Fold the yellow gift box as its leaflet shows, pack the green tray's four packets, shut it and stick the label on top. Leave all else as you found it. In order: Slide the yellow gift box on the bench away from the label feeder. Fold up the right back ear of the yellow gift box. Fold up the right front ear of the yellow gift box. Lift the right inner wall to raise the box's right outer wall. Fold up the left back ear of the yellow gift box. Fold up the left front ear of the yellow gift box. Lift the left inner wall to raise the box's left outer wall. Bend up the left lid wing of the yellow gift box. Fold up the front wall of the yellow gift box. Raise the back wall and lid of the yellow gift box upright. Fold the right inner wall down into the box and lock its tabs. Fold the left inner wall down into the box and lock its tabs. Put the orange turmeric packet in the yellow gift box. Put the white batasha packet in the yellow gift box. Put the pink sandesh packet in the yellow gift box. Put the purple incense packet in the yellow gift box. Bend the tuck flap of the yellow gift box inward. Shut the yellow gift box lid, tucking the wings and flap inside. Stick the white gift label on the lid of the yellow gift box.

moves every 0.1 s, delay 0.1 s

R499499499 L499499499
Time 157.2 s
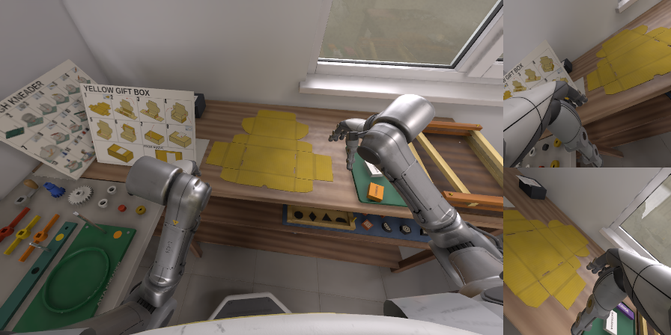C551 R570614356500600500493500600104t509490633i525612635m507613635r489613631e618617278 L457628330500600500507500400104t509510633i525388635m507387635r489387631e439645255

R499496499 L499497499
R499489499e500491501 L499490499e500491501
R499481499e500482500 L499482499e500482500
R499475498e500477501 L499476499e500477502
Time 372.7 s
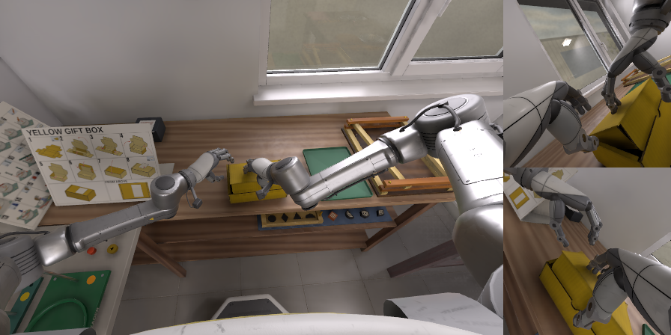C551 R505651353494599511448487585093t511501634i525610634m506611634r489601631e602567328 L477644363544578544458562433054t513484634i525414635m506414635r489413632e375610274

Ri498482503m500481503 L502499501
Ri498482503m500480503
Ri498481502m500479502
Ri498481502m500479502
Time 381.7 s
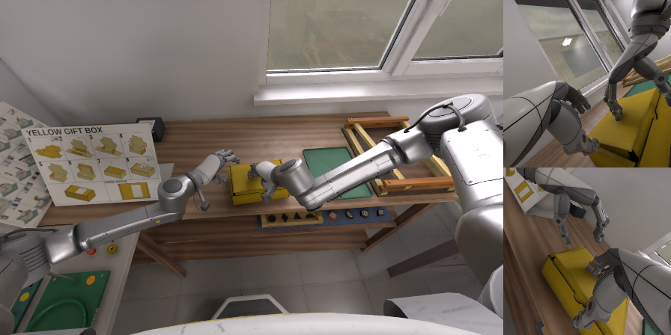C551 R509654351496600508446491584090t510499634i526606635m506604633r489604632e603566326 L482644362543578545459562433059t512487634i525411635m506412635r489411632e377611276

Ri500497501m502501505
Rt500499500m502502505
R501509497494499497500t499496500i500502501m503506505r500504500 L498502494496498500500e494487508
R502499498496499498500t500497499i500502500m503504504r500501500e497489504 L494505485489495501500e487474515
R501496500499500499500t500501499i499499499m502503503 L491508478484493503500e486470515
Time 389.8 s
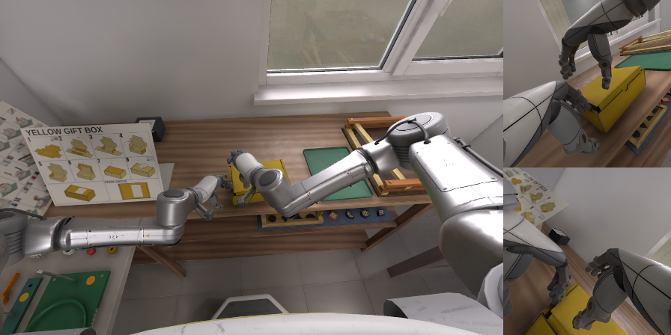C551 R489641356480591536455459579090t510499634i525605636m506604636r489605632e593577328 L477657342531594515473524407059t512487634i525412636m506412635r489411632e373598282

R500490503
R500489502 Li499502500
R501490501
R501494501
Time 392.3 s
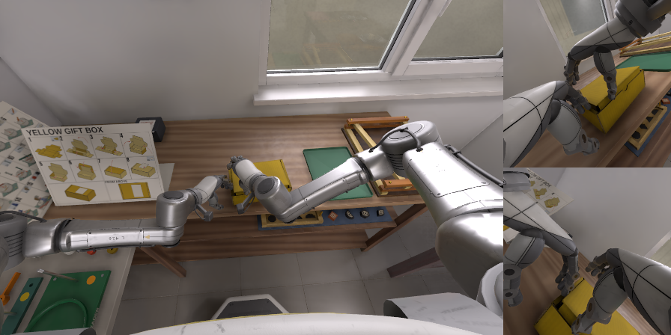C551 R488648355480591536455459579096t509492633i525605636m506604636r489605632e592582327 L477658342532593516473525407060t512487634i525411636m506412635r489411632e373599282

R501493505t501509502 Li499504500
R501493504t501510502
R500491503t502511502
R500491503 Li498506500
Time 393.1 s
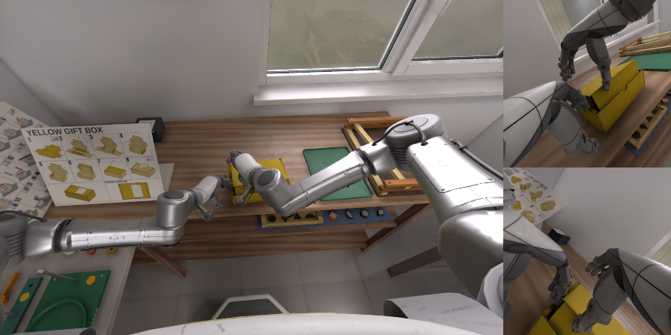C551 R488643357480591536455459580093t510496633i525605636m506604636r489605632e592578328 L477658342532593516473525407060t512487634i525410635m506412635r489411632e372599282

R500500502t502511502
R499496503 L501512500i498508501
R499493505 L501512500496499502500
R499491506 L501512500
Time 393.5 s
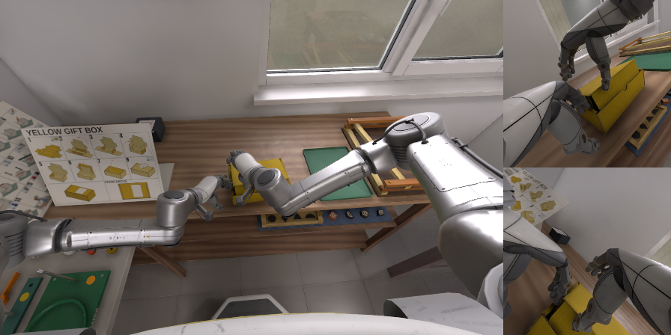C551 R488642357480591536455459580092t510496633i525605636m506604636r489605632e592577329 L477658342532593516473525407060t512487634i525410635m506412635r489411632e373599282

R499490506 Li499508501
R499490507t502513502
R499491507e499491503
R499491507
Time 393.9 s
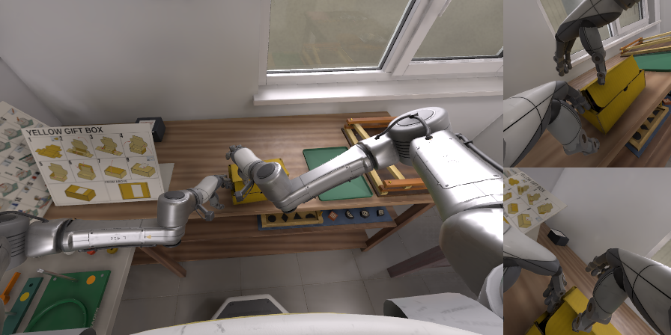C551 R488638359480592535455460580093t510496633i525605636m506604636r489605632e592575330 L477658343532593516473525407059t512487634i525411636m506412635r489411632e373600282

R499493507
R499495503t502514502 L500511500
R500495499 L501510500i499508500
R501494495t502514502 L501509500
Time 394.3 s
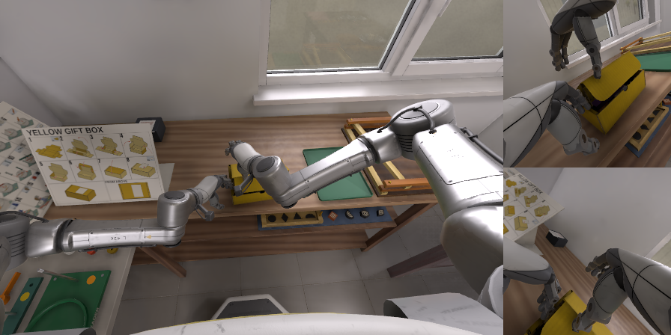C551 R488635360481592535455460580092t510497634i525605636m506604636r489605632e592571331 L477658343532593516474525407059t512487634i525411636m506412635r489411632e373600282

R502492491t502511501 L500508499i499507499
R502490489
R502488489t500497500e501494501 Li499506499
R501491492t498490499 L501508498i498506500
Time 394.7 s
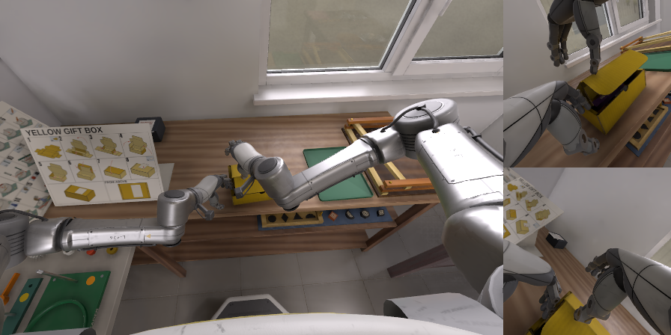C551 R488631356480591536455459579079t512509635i525605636m506604636r489605632e594570329 L477657342532594515473524407059t512487634i525412635m506412635r489411632e373599282

Rt498489499
Rt499493499
hold
R503501498501501501500m500499500r500499500 L500508499
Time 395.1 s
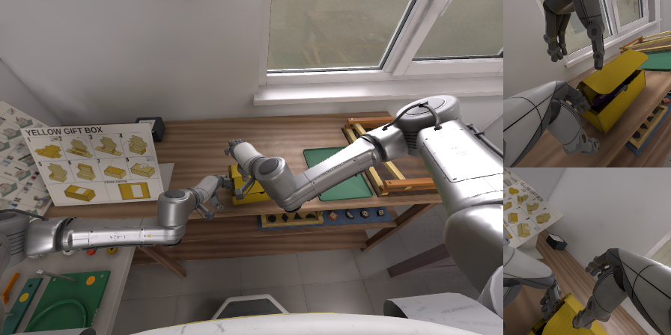C551 R488629354480591536455459579090t510498634i525605636m506604636r489605632e594569330 L477657342532594515473524407059t512487634i525412635m506412635r489411632e373599282

R516502488504503502500t501503500i500497500m500495500r500496500 Li499506501
R530504478507504503500t501507500i500493500m500492500r500492500e523518485
R535505475508505504500t502509500i500491500m500490500r500490500e527521481
R534506477508505504500t501508500i500491500m500495500r500496500e524521480
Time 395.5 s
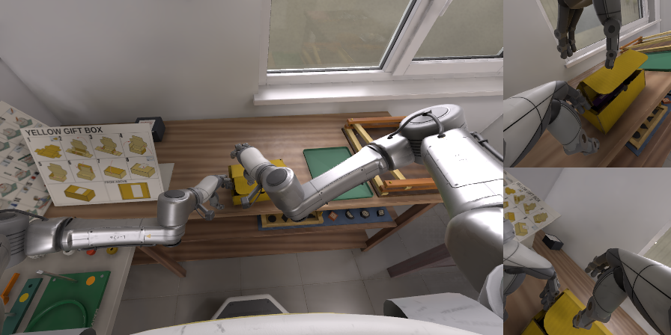C551 R495630349479588542459453578082t511502634i525601636m506600636r489601632e599573326 L477657342532594515473524407059t512487634i525412636m506412635r489411632e373599282

R528509482508504504500t500503500i500497500m500496500r500496500e520517483
R524512488507503503500t500502500i500498500
R522515494506502503500t500507500i500498500m500497500
R521517497506501503500t500499500i500501500m500500499 Li499506500
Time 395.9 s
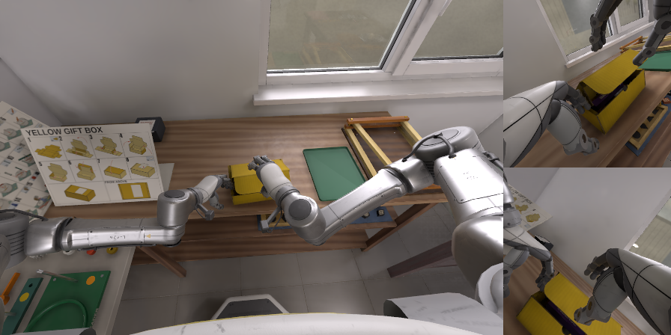C551 R507633342477582553467442574069t512508634i525594636m506593636r489594632e608581319 L477657342532594515473524407059t512487634i525411636m506412635r489411632e373599282

R517517498506500502500t500502500i500500499m500499500
R513514500505499502500t500498499m500501500
R509510503503499502500i500499500e505501495
R507508506502500501500t500498500e502499499
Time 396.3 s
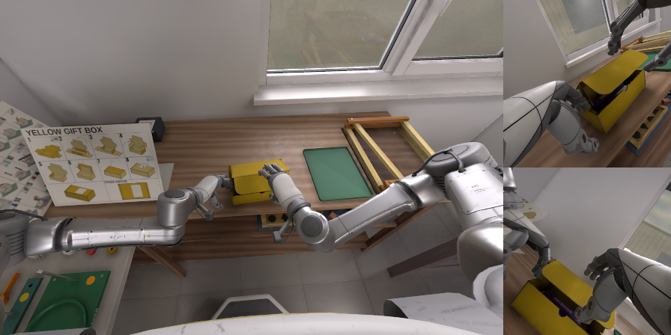C551 R514639342474576560469435569065t512511634i525593635m506592635r489594632e614586312 L477657342532594515473524407059t512487634i525412636m506412635r489411632e373599282

R503505509e500498501
R500503511501500500500e498498502 Li500506499
R499501512e497497503
R499499512e497496504
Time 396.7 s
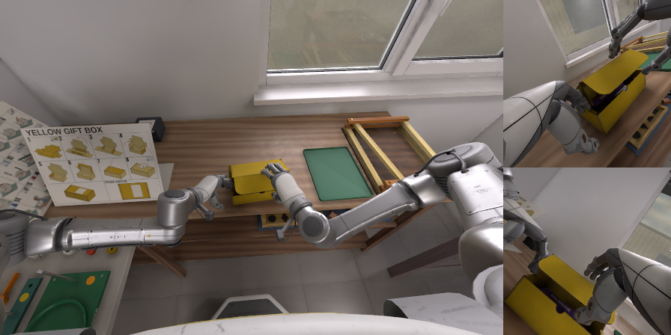C551 R516642345473574562470433567068t512509634i525593636m506593635r489594632e614585312 L477657342531594515473524407059t512487634i525412635m506412635r489411632e373599282

R498494512e500493504
R498488510e500490505
R499484508e500488505 Li499506501
R499483506t500501500e501488504
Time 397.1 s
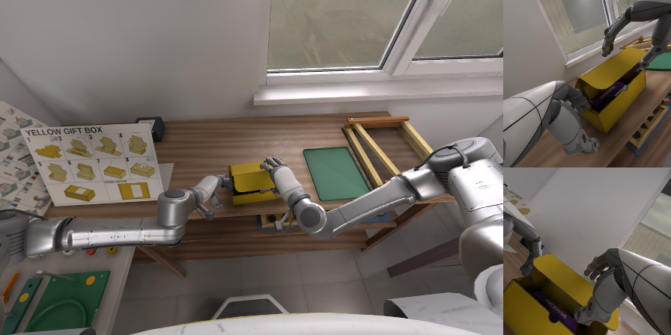C551 R515639350473574562470432567068t512509634i525593636m506593635r489594632e614582314 L477657342531594515474524407059t512487634i525412635m506412635r489411632e373599282

R498480506e502487504
R498478507e502486504 Li498506501
R499477509e502484504
R498477512e501482505
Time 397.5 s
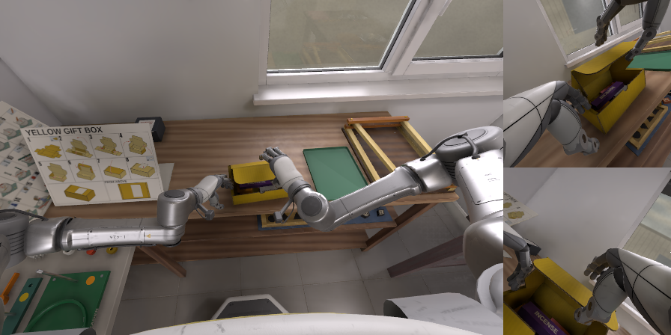C551 R514631353473574562470433567068t512509634i525593636m506593635r489594632e615576316 L477657342532594515474524407059t512487634i525411635m506412635r489411632e373599282

R497478513e500483505
R498481510e500485504
R502493492496501499500e502494500 Li499505500
R506506471492501497500t500499500i500499500m500499500r500499500e504503496
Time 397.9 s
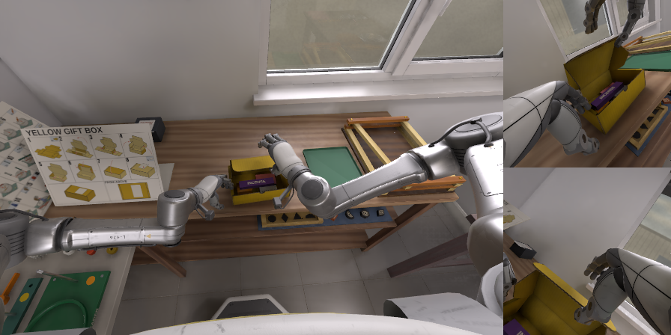C551 R513622358473574562470433567068t512509634i525593636m506593635r489594632e615569318 L477657342532594515473524407059t512487634i524412636m506412635r489411632e373599282

R510510460490503495500t500503500e503507496
R512509460488505495500t500509500i500495500m500497500r500498500e500509496 Li500505499
R511507466489506496500t500500499i500501500m500499500e501508498
R508506473491505496500t500498500i500500499
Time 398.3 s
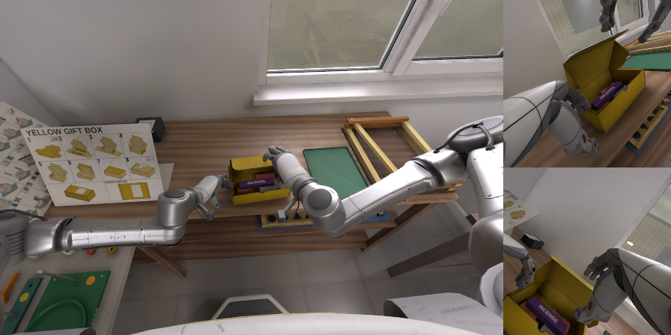C551 R517625343480583551470445578062t512512634i525591636m506591635r489592632e617571316 L477657342531594515473524407059t512487634i525411635m506412635r489411632e373599282

R506509480493504497500i500501500
R505511486493504497500
R503515492493504497500 Li499506501
R501520497492504497500e492507503
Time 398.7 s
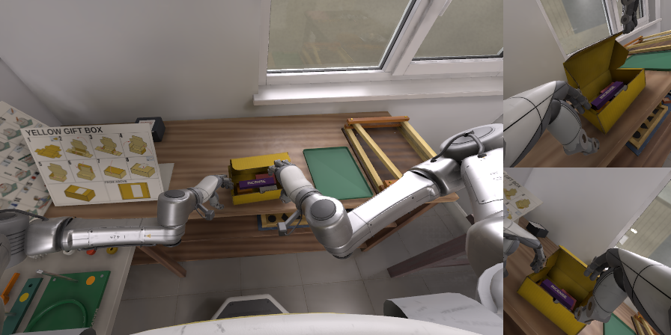C551 R521629334487590542473456586064t512510634i525591636m506591635r489592632e616576315 L477657342531594515473524407059t512487634i525411635m506412635r489411632e373599282

R500526500490505497500e491507504
R500532504489505497500e492506504 Li499506501
R499535509489503497500e493504504
R499533512490502497500e494502504
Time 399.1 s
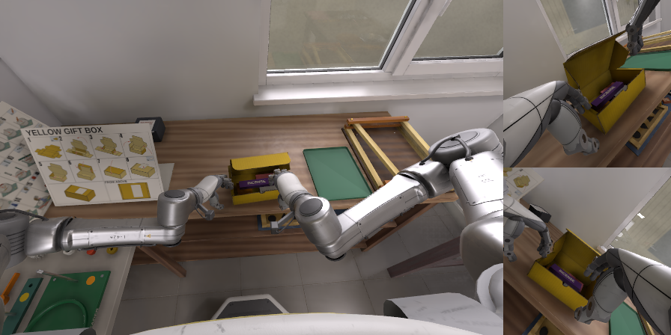C551 R521641333494595529478470593064t512510634i525591636m506591635r489592632e612579316 L477657342531594515473524407059t512487634i525412635m506412635r489411632e373599282

R499519509494501499500e496500503
R500506503498500500500
hold
Li498505500
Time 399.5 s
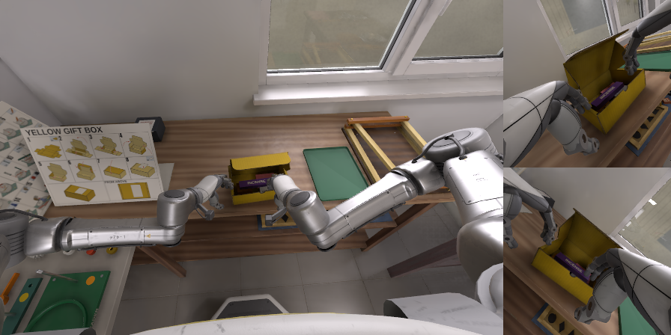C551 R521650336497598520479480596064t512510634i525591636m506591635r489592632e611579317 L477657342532594515473524407059t512487634i525412636m506412635r489411632e373599282

hold
hold
R499504507498500500500
R498509513497500499500
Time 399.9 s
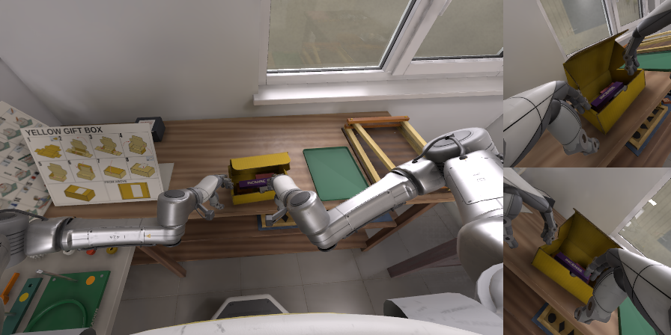C551 R521650337497598520479480596064t512510634i525591636m506591635r489592632e611579317 L477657342532594515473524407059t512487634i524412636m506412635r489411632e373599282

R498512512497500499500
R499513508 Li500505499
R500518506499500500500e497505500
R500522504499500500500e495509499
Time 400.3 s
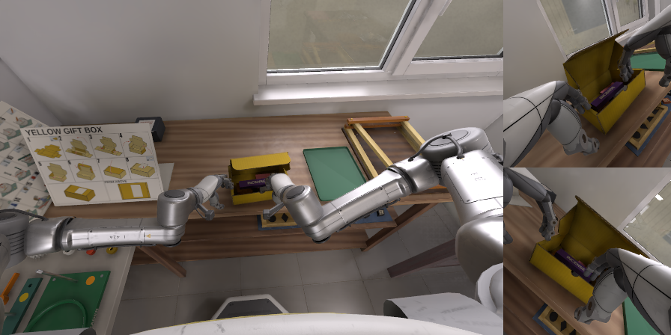C551 R520656341498599516478484596064t512510634i525591636m506591635r489592632e610580318 L477657342532594515473524407059t512487634i525411635m506412635r489411632e373599282

R500523502e496511498
R500522500 Li499505501
R501518499
R501513499
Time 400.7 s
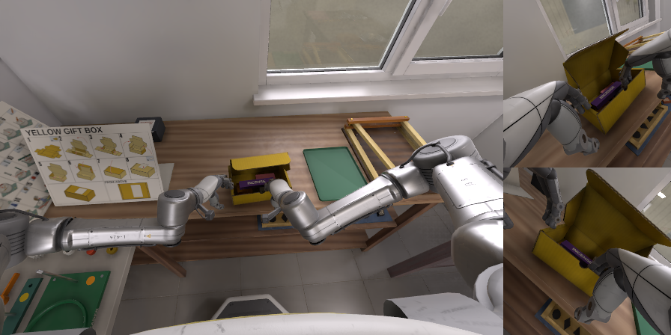C551 R520666342498599515478485596064t512510634i525591636m506591635r489592632e608585317 L477657342531594515473524407059t512487634i525411635m506412635r489411632e373599282

R500507499
R500503500 Li499506501
R500502503
R499502507
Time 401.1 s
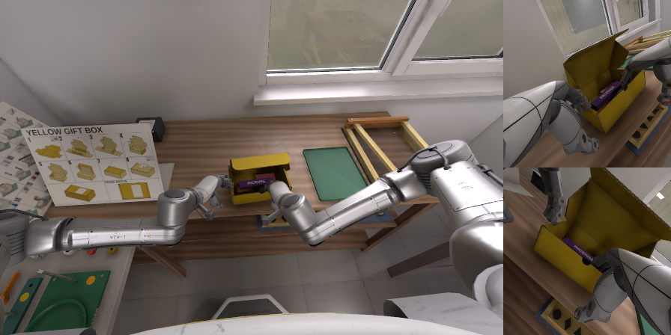C551 R520668343498599516478484596064t512510634i525590636m506590635r489592632e607587317 L477657342531594515473524407060t512487634i525411636m506412635r489411632e373599282

R499503510m501501501
R499503510e496495505
hold
R500503502i500502500m500504501
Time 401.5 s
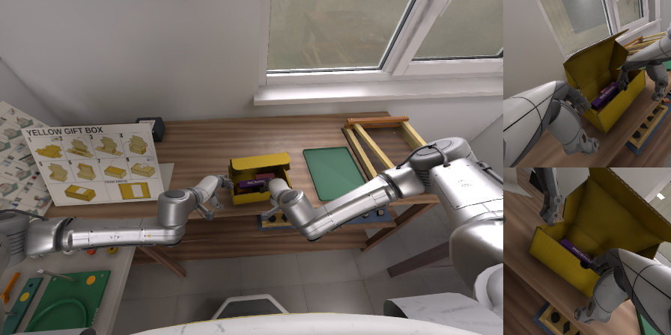C551 R519668346497599516478484596062t512510634i525590636m507588635r489592632e607586318 L477658342531594515473524407060t512487634i525411636m506412635r489411632e373599282

Rm500505502 Li499506500
hold
Rm500505502
hold
Li499506499
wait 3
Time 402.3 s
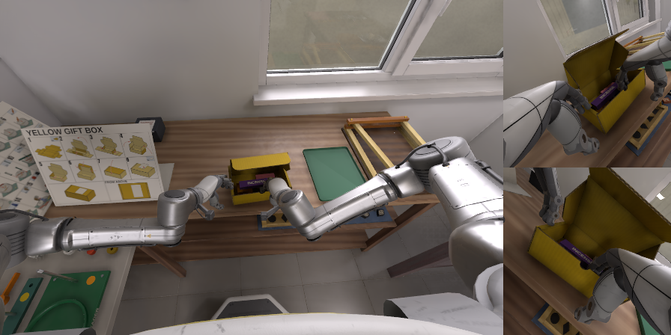C551 R519668346498599516478483596065t512510634i525591636m507592635r489592632e606586318 L477658342531594515473524407059t512487634i525411635m506412635r489411632e373599282

hold
R501502500 Li498507501
R501499500t501503500i500497500m500497500r500496500
R501496500t501505500i500495500m500495500r500495500
R500493500498501500500r500495500
R499492500498501500500t501504500i500495500m500495500r500495500
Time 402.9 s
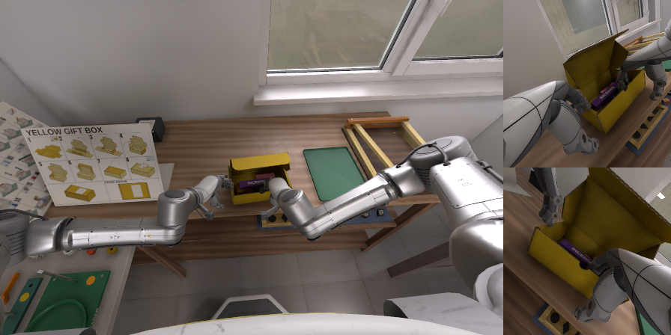C551 R520668346498599516478484596060t512513634i525589636m507590636r489588632e606585318 L477657342532594515473524407059t512487634i524412635m506412635r489411632e373599282

R498492501498501499500t501504500i500495500m500495500r500495500
R497492502497502499500t501504500i500495500m500495500r500495500 Li499506500
R496491503496503499500t501504500i500495500m500494500r500494500
R496491503496503499500t501504500i500494500m500495500r500494500
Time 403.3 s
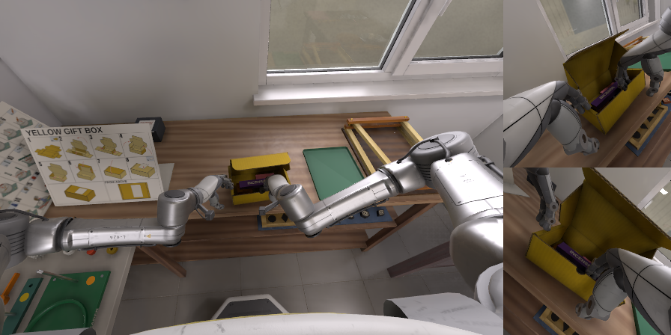C551 R519664346499599512480488597049t513518634i525582636m507584636r489582632e606583319 L477657342531594515473524407059t512487634i524412635m506412635r489411632e373599282

R498494502t501504500i500494500m500494500r500494500
Rt501504500i500494500m500494500r500494500
Rt501504500i500494500m500494500r500494500 Li499506500
Rt501504500i500494500m500494500r500494500 L500507499
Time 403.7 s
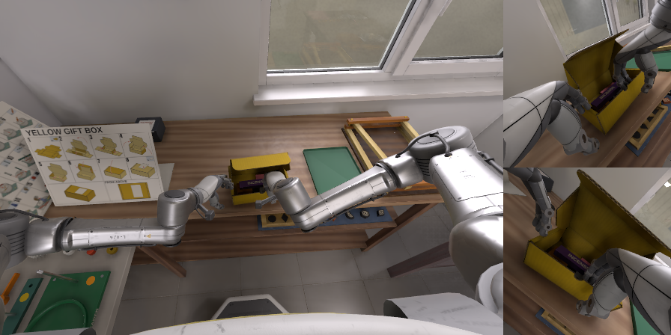C551 R518662347500600509483492598035t514523634i525574636m507575636r489573632e605581321 L477657342532594515473524407059t512487634i525412635m506412635r489411632e373599282

Rt501504500i500494500m500494500r500494500 L499503499
Rt501504500i500494500m500494500r500494500 L498498498e499490509
Rt501504500i500494500m500494500r500494500 L497496498
Rt501504501i500494500m500494500r500494500 L495494498i500504500
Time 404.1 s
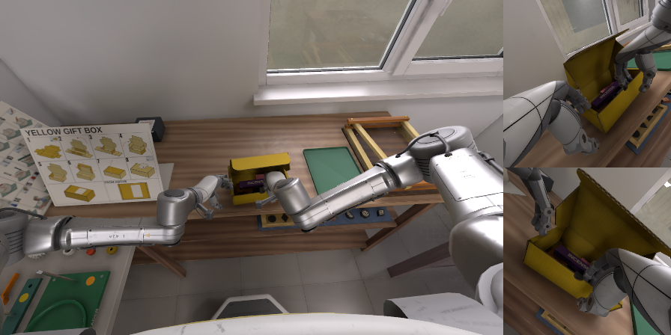C551 R518662347500600509483492598024t515528634i525567636m507568636r489566632e605581320 L477657341531594514473523406059t512487634i524413636m506412635r489411632e372597282

Rt501504500i500494499m500494499r500494499 L492493497i501498500
R500499499499500500500t501505500i500494500m500494500r500494499 L489494497i501495500
R500497500498500500500t501506500i500499500m500495500r500499499e497492504 L485494497
R499493502496500499500t501505500m500495500r500501500e497488506 L483494496i500497500
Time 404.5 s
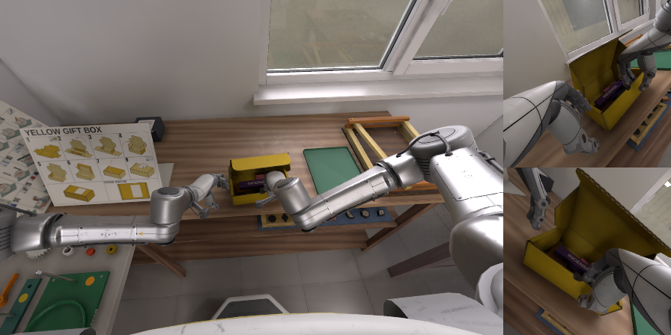C551 R518662347500600508483492598011t516533634i525560636m507561635r489559631e605580320 L473655340530594513473521406058t512487634i525415635m506412635r489411632e369594281

R499490505494500499500t501505500m500496500e497485507 L488496497
R499488506493500499500t501506500
R499485508491500498500t501503500
R498484511489500498500t500505498i500496499m500498499r500499500
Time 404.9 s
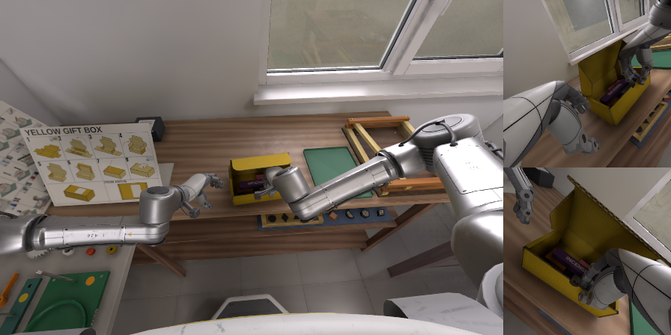C551 R518658348501600500483500599004t516538635i525561636m507556636r489560631e604574323 L468653340530594513473521406059t512487634i525412635m506412635r489411632e366590279

R498482513488500498500t501511496i499493498m499496498
R498482514488500497500t501510497i499492498
R497482515488500497500t500508497m500497498r500498499
R497484515488500498500t500508497i499495498e484471511
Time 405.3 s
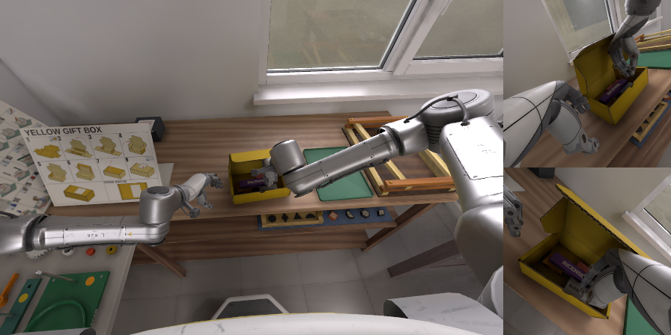C551 R517651353504598482483518597000t518545633i525556635m506554635r489559631e601562327 L468653340530594512473521406059t512487634i525412635m506412635r489411632e366590279

R497486515489500498500t500509497i499494498e485476509
R498488513490501498500t500510497m500497499e486484507
R499491510492501499500t501511496i498493497e488488506
R499494508495500499500t500508497i498494498m499498499
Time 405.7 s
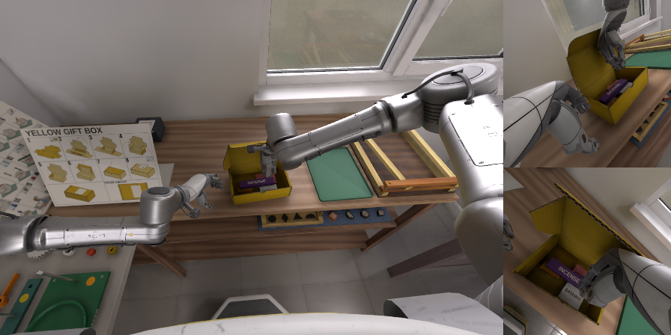C551 R516646359507594466485535592000t518546633i525556635m507553634r489558630e596553331 L469654340530594512473521406059t512487634i525412635m506412635r489411632e366591278

R499496504t499500500i500499499m499500500r500501501
R500497501499500500500t500498500i500499500
hold
hold
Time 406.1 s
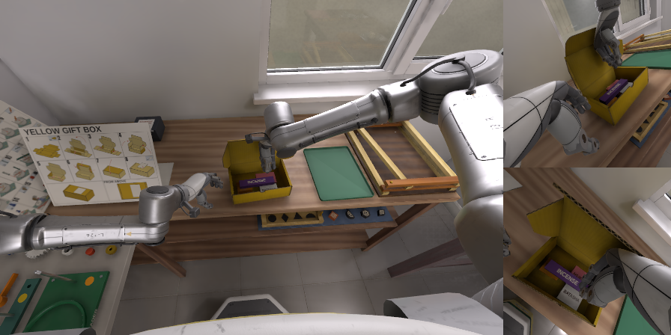C551 R515643361508592461485540591000t518544633i525556635m506553635r489559631e594549332 L468652340530594512473521406059t512487634i525412635m506412635r489411632e366590279

Rt500501500r500499500
Rt500507498i499496498m500499499
R500500498t501514495i499492496m500497498r500498499
Rt500506498i500497498m500499499
R501499498t499500501i500499500m501501501r500499500
Rt499499501r500501500
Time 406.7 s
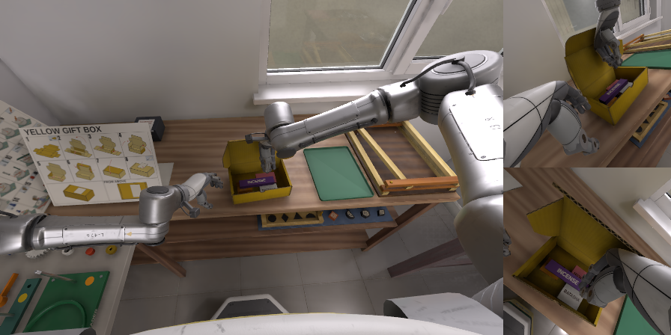C551 R515643361507592461485540591000t518545633i525556635m506553635r489557631e594549332 L468653340530594512473521406059t512487634i525412635m506412635r489411632e366590279

hold
Rt500501499
R501501495504500500500t500499500i500500499m500502500r500502501
R503503489510500501500t498491501i501509501m500509501r500509501
R504505483513499503500t497483501i500517501m501523503r500516501
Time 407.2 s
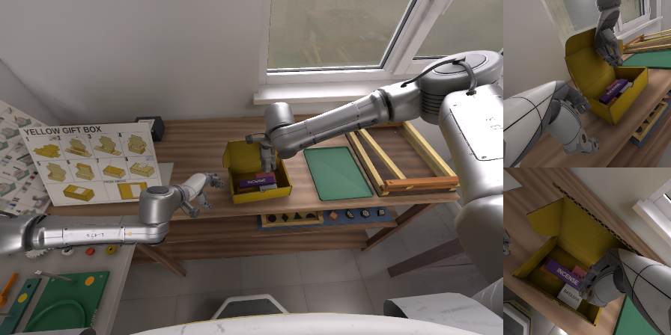C551 R515643361508593463485538591000t518544633i525556635m507554635r489558631e594550331 L468653340530594512473521406059t512487634i525412635m506412635r489411632e366590279

R504506481514499503500t497482500i500519500m500516500r500512500
R504506481515500503500m499513499r500510500
R504507481515500503500r500507500
R504507482514500503500e509524491
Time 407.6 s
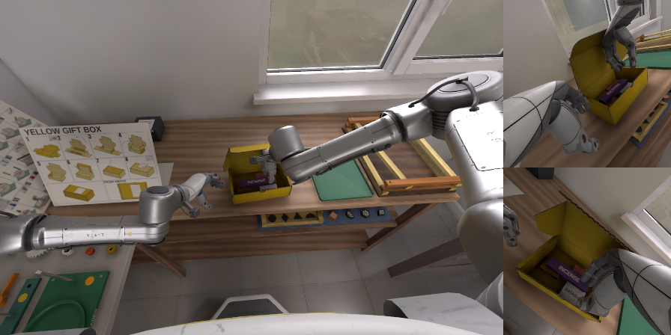C551 R516646354504599484483517597033t514526634i525576635m507574636r489574632e601557328 L468652340530594512473521406059t512487634i525412635m506412635r489411632e366590279

R503507484513500502500e505521493
R502508486511499502500
R502510489508499502500
R502512493505500501500
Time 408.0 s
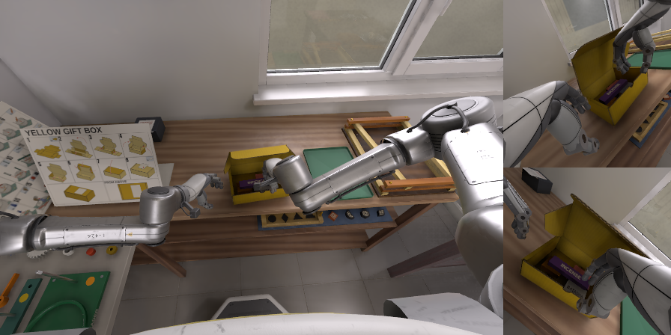C551 R517650349501600503482497598037t514524634i525577635m506578636r489579632e604568324 L468653340530594512473521406059t512487634i525412635m506412635r489411632e366591279

R501515497
R500515499t501503500i500497500m500496499r500496500
R500515499t500504500i499499500m500498499
R501514499t501515497i499493499m500495499e498509498
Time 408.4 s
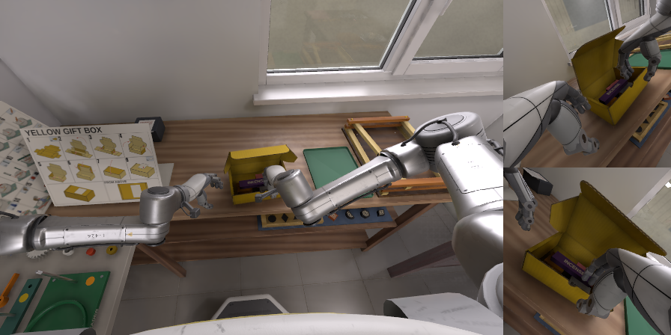C551 R518657347500600508482493598034t514526634i525576635m506576635r489576632e604576322 L468653340530594512473521406059t512487634i525412635m506412635r489411632e366591279

R501514498501500501500t500501500i500498500m500498500e498507499
R501511498t500506499i500496500m500498500e498506499
R500505499500500500500t499494502i500501501m500500501e500504499
Rt499496501e499501500 L500499499
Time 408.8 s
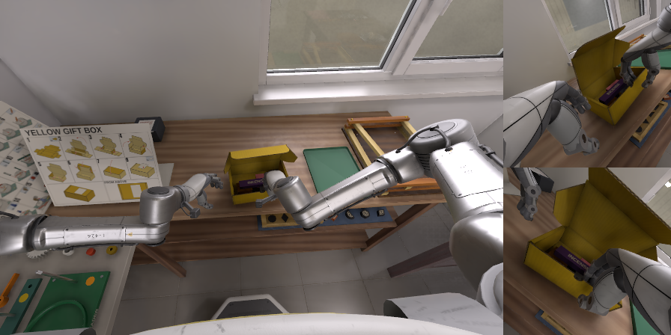C551 R518662347500600508482492598025t516532633i525572635m506573635r489575632e604578322 L468653340530594512473521406059t512487634i525412635m506412635r489411632e366591279

hold
R501499499t500503500i500496500m500497500r500496500
Rt501505500i500494500m500494500r500494500
Rt501505500i500494500r500494500
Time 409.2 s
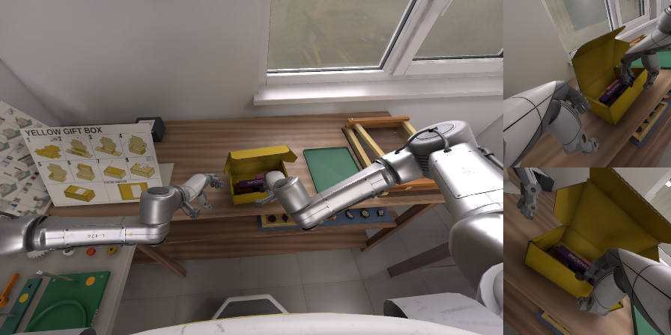C551 R518662347500600508483492598027t515529634i525572636m506573636r489574632e604579321 L468653340530594512473521406059t512487634i525412635m506412635r489411632e366591279

Rt501504500i500494500m500494500r500494500
Rt501504500i500494500m500494500r500494500
Rt501504500i500494499m500494499r500494500
Rt501504500i500498499m500494499r500494499
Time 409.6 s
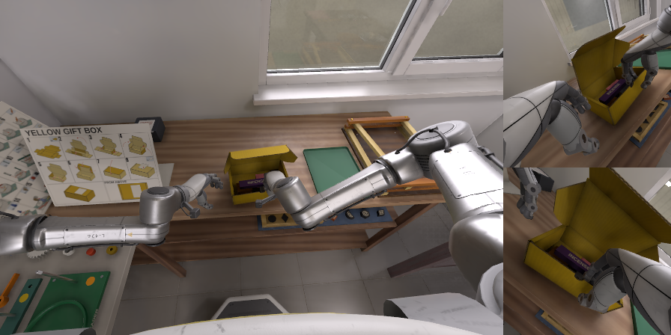C551 R518662347500600508483492598013t516535634i525564636m506565636r489565632e604579321 L468653340530594512473521406059t512487634i525412635m506412635r489411632e366591279

Rt501504500m500500499r500494499
Rt501504500i500501500m500501500r500494500
Rt501504500r499500500
Rt501504500r500501500
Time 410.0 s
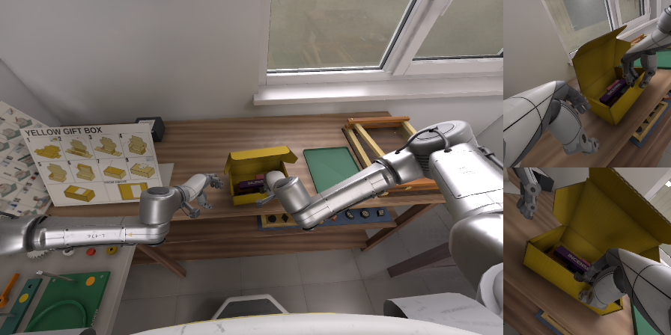C551 R518662347500600508483492598006t517540634i525562635m506562635r489559632e604579321 L468653340530594512473521406059t512487634i525412635m506412635r489411632e366591278

Rt501504500
Rt500506498i500497499m500498499r500498499
Rt502518492i498490496m500494497r500496499
Rt503530485i497483493m500491496r500495498
Rt504531483i497483492m500492496r500494497
